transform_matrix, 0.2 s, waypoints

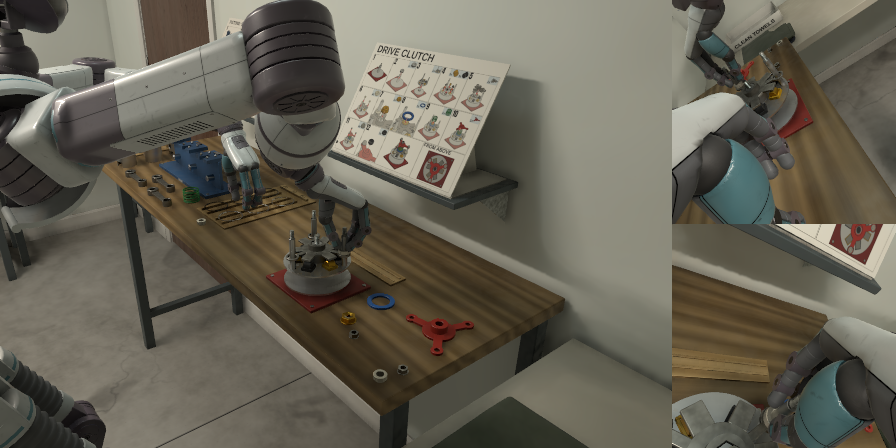R 631 -282 126, 1 -1 -100, 87 -49 1, 6, tips 21 44 153, 34 71 155, 9 70 154. L 560 50 136, 0 1 -100, -7 100 1, 46, tips 21 -24 153, 34 -91 155, 9 -91 154. Base. Camera -63 -1185 702, 54 73 -42, 80 -60 0
right matrix: 0.489 0.872 0.008 0.631 0.872 -0.489 -0.007 -0.282 -0.002 0.010 -1.000 0.126; gripper: 0.006; thumb: 0.021 0.044 0.153; index: 0.034 0.071 0.155; middle: 0.009 0.070 0.154
left matrix: -0.998 -0.067 0.001 0.560 -0.067 0.998 0.009 0.050 -0.002 0.009 -1.000 0.136; gripper: 0.046; thumb: 0.021 -0.024 0.153; index: 0.034 -0.091 0.155; middle: 0.009 -0.091 0.154
base: 0.000 0.000 0.000

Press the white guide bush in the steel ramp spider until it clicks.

right matrix: 0.489 0.872 0.007 0.631 0.872 -0.489 -0.007 -0.282 -0.002 0.010 -1.000 0.124; gripper: 0.005; thumb: 0.021 0.045 0.152; index: 0.034 0.070 0.154; middle: 0.009 0.070 0.155
left matrix: -0.998 -0.067 0.001 0.560 -0.067 0.998 0.009 0.050 -0.001 0.009 -1.000 0.135
